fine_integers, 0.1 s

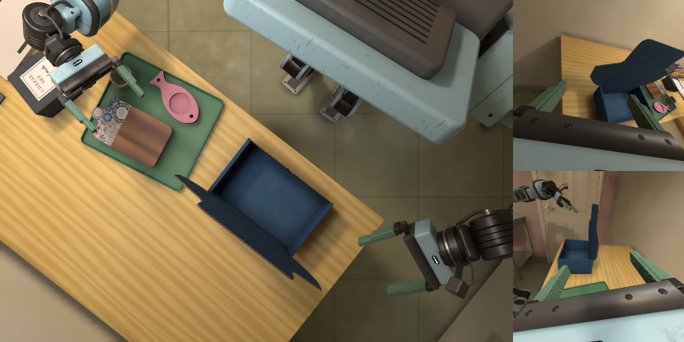R 549 -289 241, 20 97 -11, 92 -15 37, 110. L 473 314 270, 77 -39 -51, -35 -92 19, 110. Base. Camera 454 22 1015, 3 -1 -100, -61 79 -2
54902,-28937,24131,-12566,-15101,-15504,11000,47283,31444,27017,24509,-3149,13259,11000,0,0,0

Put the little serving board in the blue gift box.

54898,-28954,24090,-12568,-15096,-15501,11000,47275,28965,26945,23966,-4084,13045,11000,-16,-6,1
